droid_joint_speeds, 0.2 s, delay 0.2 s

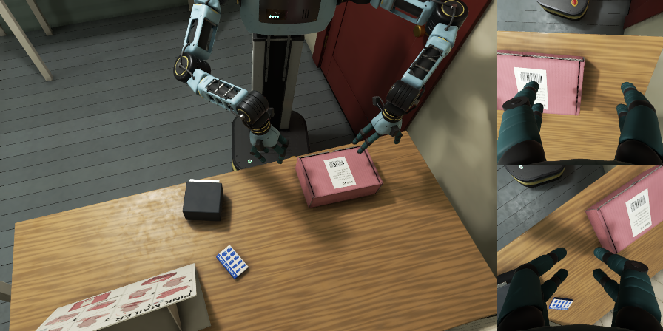R joints 53 22 -46 86 60 -94 -26, 544 -70 185, 10 30 -95, 31 90 31, 38, tips 18 -27 131, 19 27 131, -19 28 131, -19 -27 132. L joints 89 58 -99 99 88 -80 -34, 491 277 168, 1 -2 -100, -26 97 -2, 112, tips 19 66 131, 19 -66 131, -19 -66 131, -19 66 131. Torso joints 738. Base. Camera 1132 -169 1140, -50 2 -87, 3 100 0

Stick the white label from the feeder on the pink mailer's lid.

[0.00, -0.01, 0.00, -0.03, 0.00, 0.01, -0.02, 0.66, 0.000, 0.000, 0.000, 0.000, 0.000, 0.000, 0.000, 0.000, 0.000, 0.000, 0.000, 0.000, -0.02, 0.07, 0.05, -0.02, 0.03, -0.01, -0.04, 0.00, 0.000, 0.000, 0.000, 0.000, 0.000, 0.000, 0.000, 0.000, 0.000, 0.000, 0.000, 0.000, 0.000, 0.000, 0.000, 0.00]
